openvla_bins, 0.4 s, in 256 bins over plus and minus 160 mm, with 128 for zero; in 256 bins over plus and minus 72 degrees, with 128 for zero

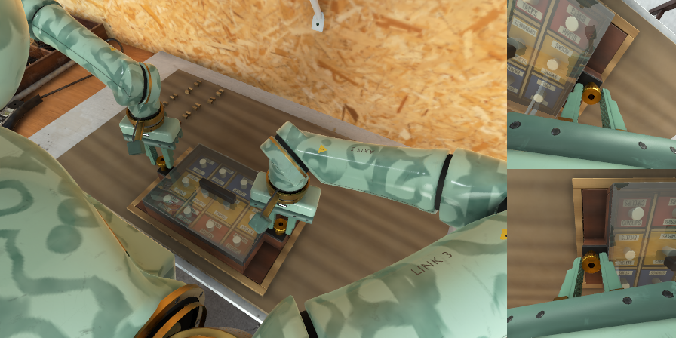R 54 109 614, -1 63 78, -94 -26 20, 25. L -209 -20 718, -1 63 78, -97 -20 15, 27. Base. Camera 639, 0 -63 -78

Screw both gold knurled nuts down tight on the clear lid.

127 128 128 128 182 194 0 128 128 128 128 182 195 0 128 128 128
